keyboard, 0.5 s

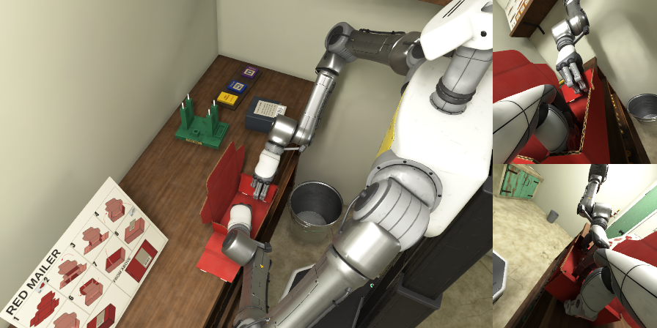R 85 1162 798, -14 99 -8, -40 -13 -91, 36, tips 14 26 134, 25 79 134, 7 78 135, -11 44 68. L 21 1180 686, 1 94 34, -2 34 -94, 0, tips 23 -48 87, 18 -54 135, 6 -47 80, -11 -43 71. Base. Camera 2014, 2 79 62, 100 -2 0

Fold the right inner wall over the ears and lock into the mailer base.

R> d2 w3 i3 e1 l3 x9 thumb 1 3 0 index 0 -4 1 middle 0 -3 0 ring 0 1 -1
